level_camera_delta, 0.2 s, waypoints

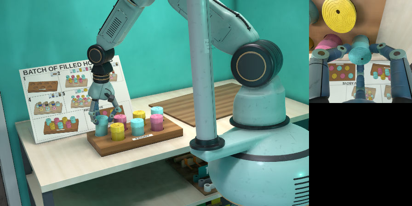R -224 506 1319, -10 99 7, -100 -10 0, 44, tips 0 -30 146, 25 14 146, -26 15 146. Base. Camera 602, -2 33 95, 100 5 0

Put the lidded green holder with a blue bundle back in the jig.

R497504502498500497485t500514495i481489491m519487491 B500500500
